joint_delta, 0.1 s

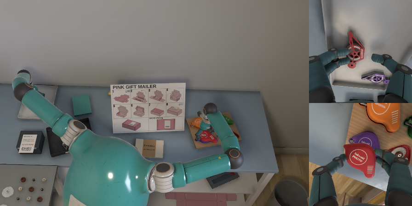R joints 93 73 -70 98 -89 86 -105, 522 -278 82, 1 -2 -100, 89 -46 2, 66, tips 0 -42 145, 12 40 147, -12 43 146. L joints 72 110 -104 64 -42 56 -102, 275 750 15, 1 -1 -100, 57 -82 1, 46, tips 0 32 129, 12 -31 131, -12 -31 130. Torso joints 424. Base. Camera -522 -461 1652, 55 27 -79, 47 -88 3

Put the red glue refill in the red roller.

R500500500500500500500485t500512499i500490499m500491499 L500503502498502505496501t500500500i500499500m500500500 B500500500
